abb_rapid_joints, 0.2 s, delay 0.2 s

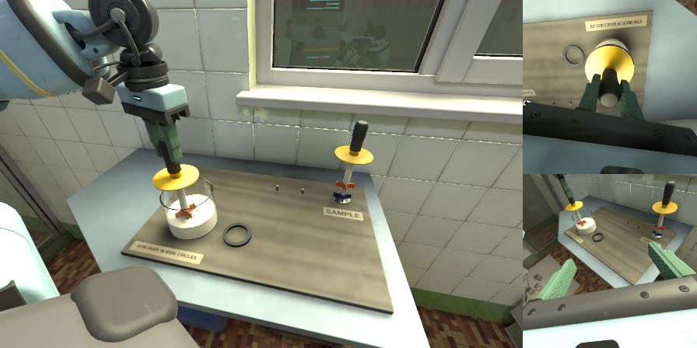R joints 90 25 -17 129 -93 85 2, 434 -57 288, 21 89 -39, 98 -21 5, 110. L joints 24 101 38 117 -66 108 -134, 373 428 227, 1 -1 -100, -18 98 -1, 28. Torso joints 294. Base. Camera 214 58 431, 62 54 -58, 66 -75 0
T_ROB_R: MoveAbsJ [89.6,24.7,-17.2,129.1,-93.1,85.4,1.9], vmax, fine, tool0;
T_ROB_R: g_MoveTo 110.0;
T_ROB_L: MoveAbsJ [24.4,101.4,37.5,116.9,-66.4,107.5,-134.2], vmax, fine, tool0;
T_ROB_L: g_MoveTo 28.5;
Set_torso [293.9];
Set_base [0.0,0.0,0.0];

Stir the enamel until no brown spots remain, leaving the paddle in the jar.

T_ROB_L: MoveAbsJ [24.1,100.5,36.4,111.0,-69.6,109.3,-140.8], vmax, fine, tool0;
T_ROB_L: g_MoveTo 18.7;
Set_base [0.0,-0.2,0.0];
